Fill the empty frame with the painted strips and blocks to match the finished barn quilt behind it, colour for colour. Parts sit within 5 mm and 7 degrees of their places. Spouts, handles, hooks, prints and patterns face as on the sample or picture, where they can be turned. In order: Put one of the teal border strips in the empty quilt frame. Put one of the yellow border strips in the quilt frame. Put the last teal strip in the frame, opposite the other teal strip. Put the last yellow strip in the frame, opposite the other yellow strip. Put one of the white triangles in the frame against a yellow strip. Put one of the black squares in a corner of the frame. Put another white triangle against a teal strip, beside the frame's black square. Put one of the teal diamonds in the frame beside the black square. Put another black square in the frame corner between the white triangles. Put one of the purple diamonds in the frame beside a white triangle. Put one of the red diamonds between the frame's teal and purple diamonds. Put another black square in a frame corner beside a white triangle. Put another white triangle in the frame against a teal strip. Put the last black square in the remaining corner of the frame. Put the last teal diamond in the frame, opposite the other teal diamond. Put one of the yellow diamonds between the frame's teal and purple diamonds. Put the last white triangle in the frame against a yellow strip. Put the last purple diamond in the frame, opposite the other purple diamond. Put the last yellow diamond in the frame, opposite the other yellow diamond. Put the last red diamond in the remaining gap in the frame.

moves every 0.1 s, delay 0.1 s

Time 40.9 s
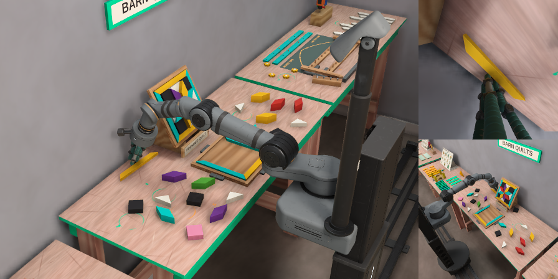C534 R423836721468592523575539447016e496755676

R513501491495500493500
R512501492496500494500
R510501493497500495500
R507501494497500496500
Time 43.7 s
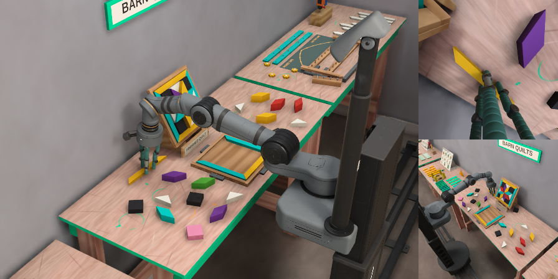C534 R438837710489599507581513443036e497753678

R500501500500499500494
hold
R500501500
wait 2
R499495500
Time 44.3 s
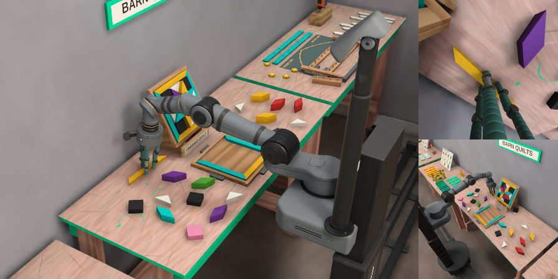C534 R438837710489599507581513443035e497753678

R499487500
R500476500
R502470500500499500500
R505474500500494500500
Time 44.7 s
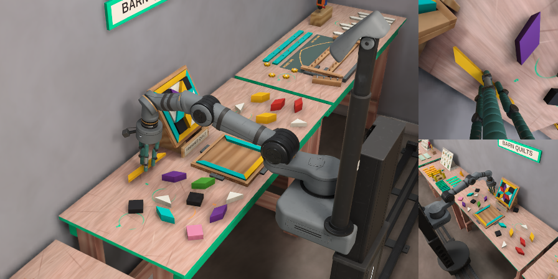C534 R437831710489599507581513443035e497751678

R509483499500490499500
R512491499500486499500
R514495499500482500500
R515498499500481500500
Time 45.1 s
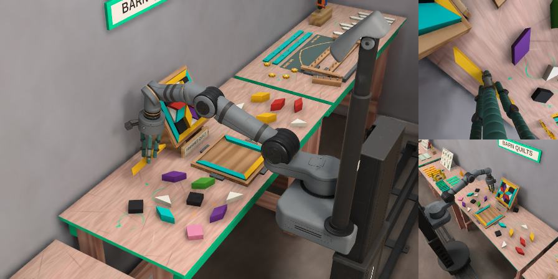C534 R441823710488599506589513455035e500742678

R515499499500481500500
R515500499500481500500
R515500499500481500500
R516499499500481499500
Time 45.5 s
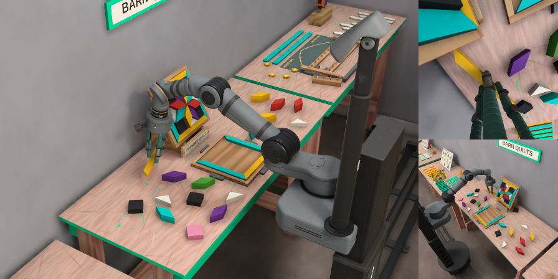C534 R447823710487599502598513483035e505733679

R515500498500481499500
R515500498500481500500
R515500498499481500500
R515500499499481500500
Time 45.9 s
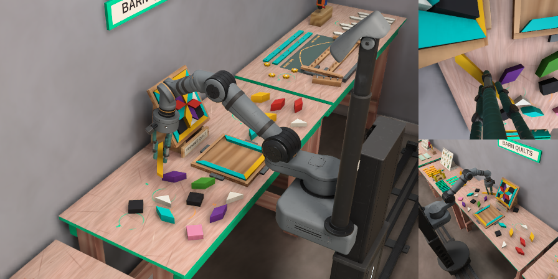C534 R453823709487599499598513511035e509728680

R515500499500481500500
R515500498500481499500
R515500498500481499500
R515500499500481499500
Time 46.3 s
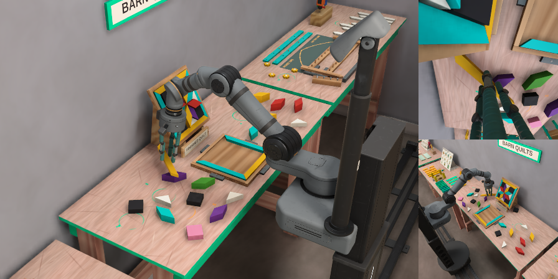C534 R460822708488599495591513539035e513725682

R515500501500481500500
R515500501499481500500
R515500502499481500500
R514500505500481499500
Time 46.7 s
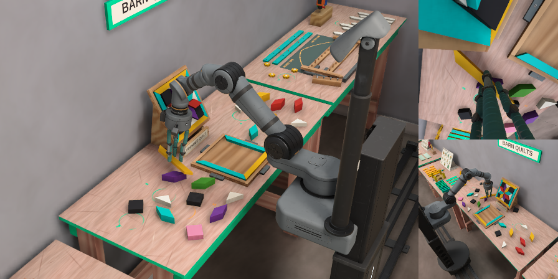C534 R466823708490599492576513563035e517723684

R514500507501481499500
R513500508501481499500
R513500510500481500500
R512500512500481500500
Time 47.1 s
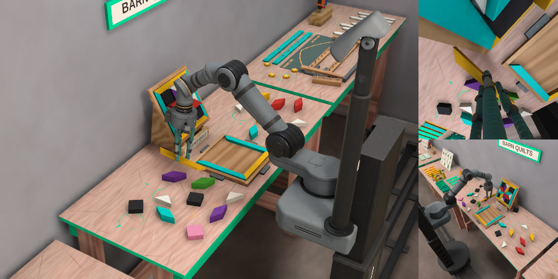C534 R472822711494599490555512582035e519722687

R512500514501481499500
R512500513501481499500
R512500513501481500500
R512500514501481500500
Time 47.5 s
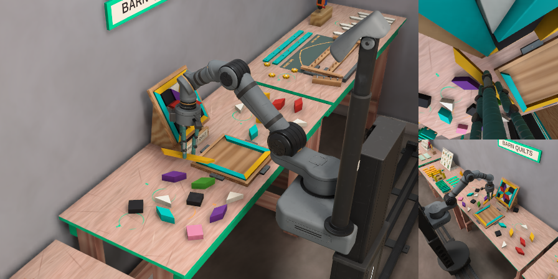C534 R478822716497599489530511595035e521724691

R512500514501481500500
R512501514501481500500
R512500514502481500500
R512500514502481500500
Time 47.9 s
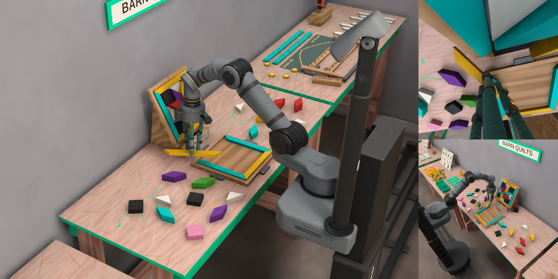C534 R483823722500600490501510600035e524724695

R512500514501481500500
R512500514501481500500
R512500514501481500500
R512500513501481500500
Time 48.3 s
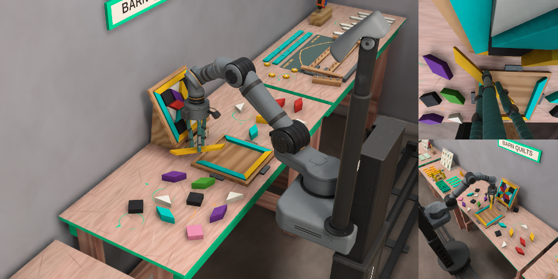C534 R488823729502600492473508596035e526725698

R512500513501481500500
R512500514501481500500
R512500514501481500500
R511500514501481501500
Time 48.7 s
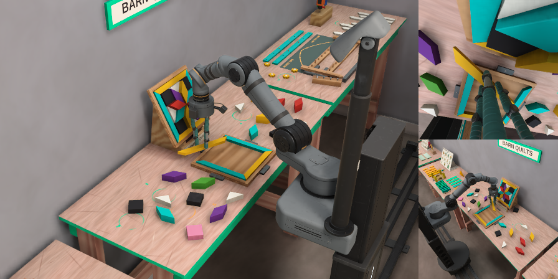C534 R493823734504600495446506584035e529725701

R511500514501481501500
R511501513501482501500
R511503512501484501500
R506502507501490500500
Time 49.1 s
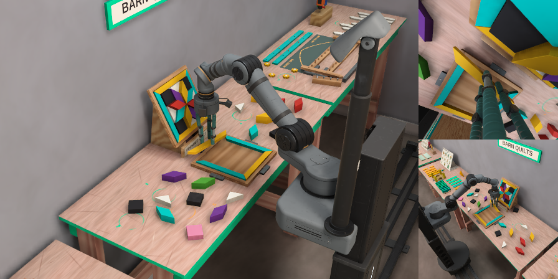C534 R498823740504600497425505566035e533725704

R502501503
hold
R500500499500500500500
hold
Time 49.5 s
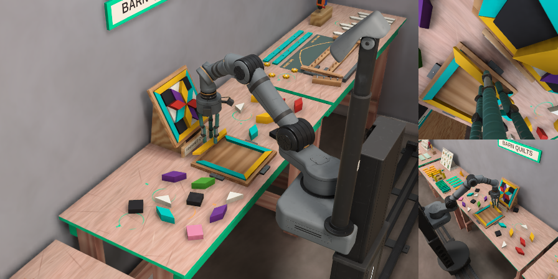C534 R500823742504600498419504559035e534725705

hold
R502506504500496501500
R504511506500492501500
R504513505500493500500
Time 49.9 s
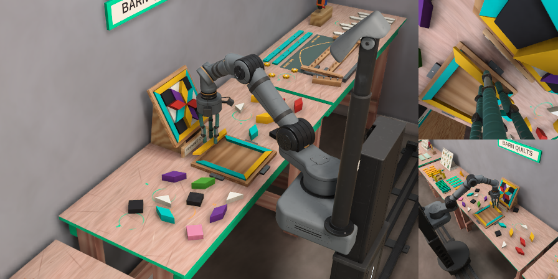C534 R500824743503600498418504557035e534725705

R502510503
R500506500
hold
hold
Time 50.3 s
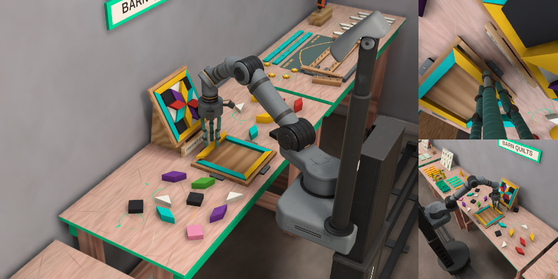C534 R501829744504600499414504551035e534727707

hold
R500501500
R500503501
R500504501
R500505501
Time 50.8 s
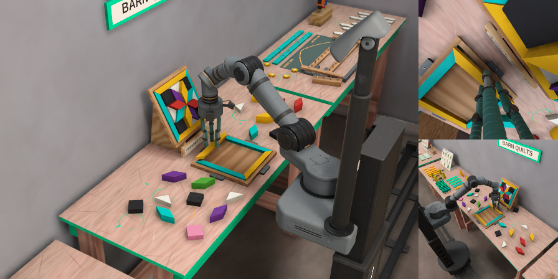C534 R501829744504600499414504551035e534728707

R500505500
R500505500
R500505500
R500505500
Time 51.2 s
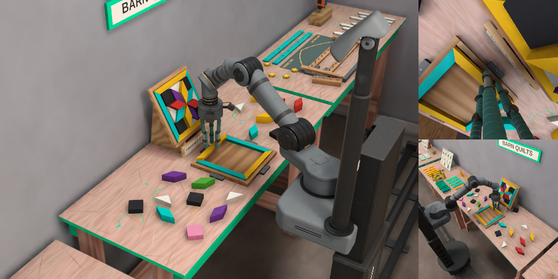C534 R501831744504600499414504551035e533729707

R500505500
R499505500
R499503500
hold
